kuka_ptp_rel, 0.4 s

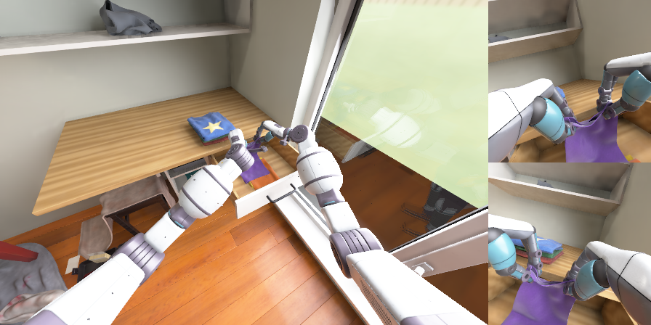R joints 64 15 -15 76 66 -50 -25, 925 -71 812, 23 55 -80, 78 39 49, 0, tips 21 48 154, 29 64 155, 6 60 154. L joints 62 15 -43 96 -23 -67 78, 880 16 813, 57 -12 -81, -78 -40 -48, 0, tips 20 -44 153, 29 -61 154, 6 -59 154. Torso joints 402. Base. Head 0 46. Camera 228 0 1353, 69 0 -72, 0 -100 0

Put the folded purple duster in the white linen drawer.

R: PTP_REL {A1 -0.75, A2 0.54, A3 -1.13, A4 1.10, A5 -3.85, A6 -1.66, A7 5.16}
L: PTP_REL {A1 -0.75, A2 0.45, A3 0.42, A4 0.34, A5 3.99, A6 -0.87, A7 -0.70}
